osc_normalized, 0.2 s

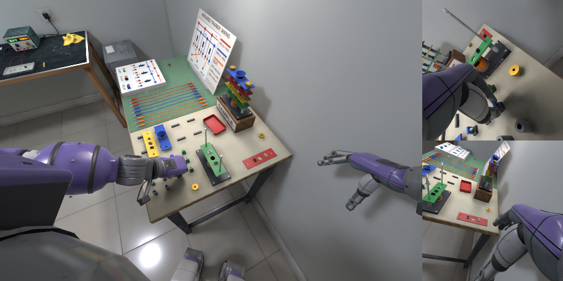R 329 -249 201, -8 16 -98, 91 42 0, 96, tips 15 -12 123, 21 106 124, 4 106 125, -13 107 122. L 306 209 26, 20 17 -97, -63 78 0, 1, tips 15 -35 124, 16 -59 125, 6 -44 72, -10 -40 64. Base. Camera 94 20 605, 56 16 -82, 27 -96 0

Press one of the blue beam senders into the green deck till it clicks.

[0.000, 0.000, 0.000, 0.000, 0.000, 0.000, -1.00, 0.000, 0.000, 0.000, 0.000, 0.000, 0.000, 0.000, 0.000, 0.000, 0.000, 0.000, 0.000, 0.002, -0.003, 0.044, 0.000, 0.000, 0.000, 1.00, 0.001, -0.007, -0.001, 0.000, 0.000, 0.000, 0.000, -0.001, -0.017, 0.000, 0.000, -0.017, 0.000, 0.000, 0.000]
